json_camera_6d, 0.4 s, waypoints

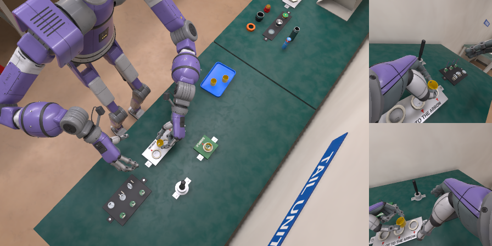R -194 100 981, 54 12 83, 34 88 -34, 96, tips 15 -12 123, 21 106 124, 4 106 125, -13 107 122. L -93 76 1090, -70 57 43, -49 -82 30, 12, tips 15 -28 124, 15 -66 125, 7 -44 63, -10 -42 56. Base. Camera 1128, 5 -37 -93
{"right": {"position": [-0.194, 0.100, 0.981], "rotation": [0.772, -0.464, -0.435, 0.336, 0.878, -0.340], "gripper": 0.096, "thumb": [0.015, -0.012, 0.123], "index": [0.021, 0.106, 0.124], "middle": [0.004, 0.106, 0.125], "ring": [-0.013, 0.107, 0.122]}, "left": {"position": [-0.093, 0.076, 1.090], "rotation": [-0.523, 0.002, -0.852, -0.488, -0.821, 0.298], "gripper": 0.012, "thumb": [0.015, -0.028, 0.124], "index": [0.015, -0.066, 0.125], "middle": [0.007, -0.044, 0.063], "ring": [-0.010, -0.042, 0.056]}, "base": [0.000, 0.000, 0.000]}

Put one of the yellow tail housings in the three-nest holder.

{"right": {"position": [-0.194, 0.100, 0.981], "rotation": [0.771, -0.464, -0.436, 0.337, 0.878, -0.339], "gripper": 0.096, "thumb": [0.015, -0.012, 0.123], "index": [0.021, 0.106, 0.124], "middle": [0.004, 0.106, 0.125], "ring": [-0.013, 0.107, 0.122]}, "left": {"position": [-0.111, 0.114, 1.106], "rotation": [-0.557, -0.080, -0.826, -0.362, -0.872, 0.328], "gripper": 0.000, "thumb": [0.016, -0.038, 0.122], "index": [0.016, -0.056, 0.123], "middle": [0.007, -0.044, 0.063], "ring": [-0.010, -0.042, 0.056]}, "base": [0.000, 0.000, 0.000]}
